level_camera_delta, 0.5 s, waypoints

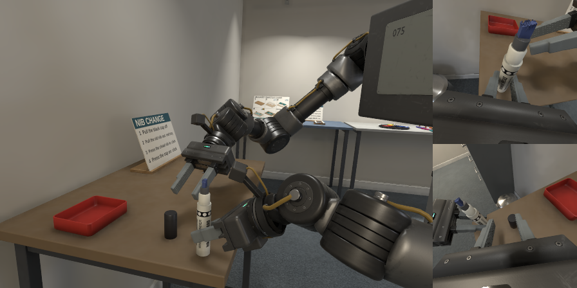R -56 204 528, -43 57 -70, -85 0 53, 44. L -16 257 454, -74 50 45, 52 0 85, 24. Base. Camera 300, 1 19 98, 100 -3 0

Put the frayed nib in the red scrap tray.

R547439447499499500490 L500500500500500500476 B500500500
